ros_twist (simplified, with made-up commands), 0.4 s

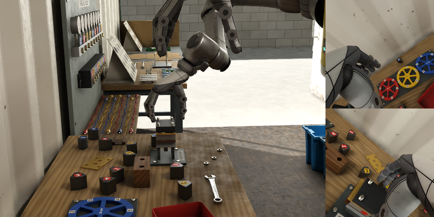R 542 -218 988, -1 0 -100, 100 6 -1, 72, tips 11 7 134, 25 95 136, 6 95 136, -11 96 131. L 500 343 1265, 0 0 -100, -100 0 0, 104, tips 9 10 133, 25 -112 135, 6 -113 135, -11 -113 131. Base. Camera 570 1071 1349, -1 -97 -25, -100 2 -2

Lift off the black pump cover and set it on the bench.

right_twist: {linear: {x: 0.010, y: -0.002, z: -0.044}, angular: {x: 0.00, y: 0.00, z: -0.08}}
right_gripper: {position: 0.072}
right_thumb: {thumb_x: 0.000, thumb_y: 0.000, thumb_z: 0.000}
right_index: {index_x: 0.000, index_y: 0.000, index_z: 0.000}
right_middle: {middle_x: 0.000, middle_y: 0.000, middle_z: 0.000}
right_ring: {ring_x: 0.000, ring_y: 0.000, ring_z: 0.000}
left_twist: {linear: {x: -0.001, y: 0.000, z: 0.000}, angular: {x: 0.00, y: 0.00, z: 0.00}}
left_gripper: {position: 0.104}
left_thumb: {thumb_x: 0.000, thumb_y: 0.000, thumb_z: 0.000}
left_index: {index_x: 0.000, index_y: 0.000, index_z: 0.000}
left_middle: {middle_x: 0.000, middle_y: 0.000, middle_z: 0.000}
left_ring: {ring_x: 0.000, ring_y: 0.000, ring_z: 0.000}
cmd_vel: {linear: {x: 0.000, y: 0.000}, angular: {z: 0.000}}
